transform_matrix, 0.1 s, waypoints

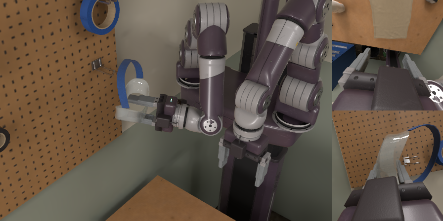R 429 -147 512, 48 -88 8, -4 7 100, 47. L 394 190 448, 0 0 -100, 0 -100 0, 94. Camera 1077 485 1149, -64 -50 -58, -62 78 1
right matrix: 0.878 -0.042 0.477 0.429 0.479 0.071 -0.875 -0.147 0.003 0.997 0.083 0.512; gripper: 0.047
left matrix: 1.000 0.000 -0.002 0.394 0.000 -1.000 -0.001 0.190 -0.002 0.001 -1.000 0.448; gripper: 0.094

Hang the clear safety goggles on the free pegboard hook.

right matrix: 0.958 -0.044 0.282 0.434 0.285 0.094 -0.954 -0.181 0.015 0.995 0.103 0.510; gripper: 0.038
left matrix: 1.000 0.000 -0.001 0.394 0.000 -1.000 0.000 0.189 -0.001 0.000 -1.000 0.448
